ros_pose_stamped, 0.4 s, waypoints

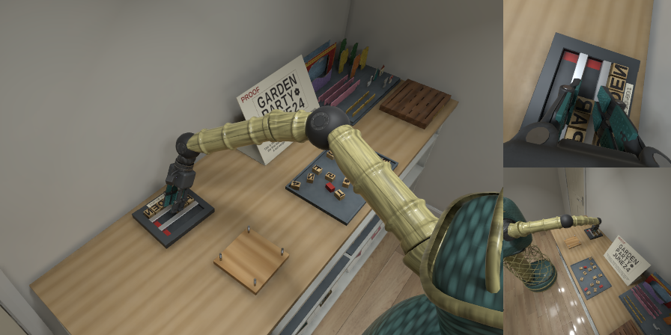R 958 -107 59, -1 43 -90, 100 4 0, 31. Base. Camera 124 343 1149, 50 -50 -71, -70 -71 1
pose: {position: {x: 0.9577, y: -0.1068, z: 0.0588}, orientation: {x: -0.677, y: -0.703, z: -0.152, w: 0.157}}
gripper: {position: 0.0310}
base: {forward: 0.0000, left: 0.0000, turn_left: 0.000}

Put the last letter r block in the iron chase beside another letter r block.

pose: {position: {x: 0.9579, y: -0.1076, z: 0.0505}, orientation: {x: -0.677, y: -0.703, z: -0.153, w: 0.156}}
gripper: {position: 0.0460}
